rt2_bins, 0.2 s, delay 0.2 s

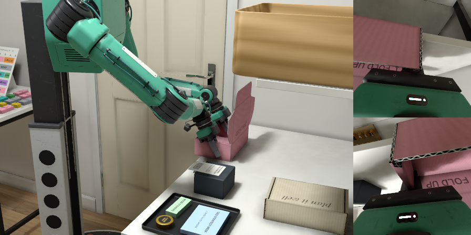R 531 74 28, 46 -17 -87, 33 94 -1, 9. L 582 300 25, 53 -18 -83, 34 94 1, 9. Base. Camera 546 -1505 749, -11 93 -34, 99 12 1

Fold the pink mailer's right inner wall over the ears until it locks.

0 128 129 128 129 122 130 237 128 128 128 128 128 128 255 128 128 128
